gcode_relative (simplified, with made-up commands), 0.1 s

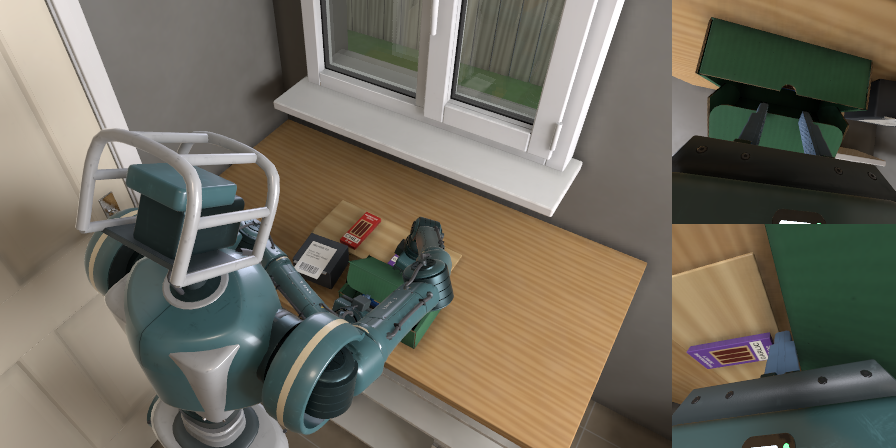R 584 -62 827, 0 27 -96, -100 -1 0, 0. L 419 -79 889, 85 2 -53, -2 100 1, 45. Base. Camera -254 -514 2021, 54 43 -72, 59 -81 -5

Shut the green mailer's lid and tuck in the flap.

G4 P0
